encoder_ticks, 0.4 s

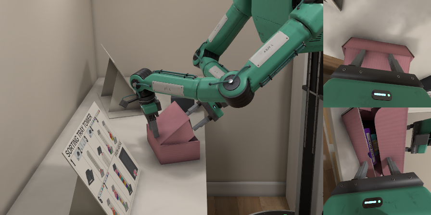R joints 30 25 -90 112 -26 -89 1, 446 -32 102, 83 -1 -56, 56 0 83, 58. L joints 49 4 -60 64 50 -97 47, 602 -3 95, -17 0 -98, -2 -100 1, 70. Torso joints 812. Base. Camera 980 1708 812, -22 -92 -34, -97 24 -3
2388,2328,1021,3326,1747,1041,2062,58,2602,2098,1362,2773,2619,950,2586,70,812,0,0,2048

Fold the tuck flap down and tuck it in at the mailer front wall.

2379,2326,1017,3308,1741,1054,2073,58,2596,2098,1359,2765,2615,958,2583,70,812,0,0,2048
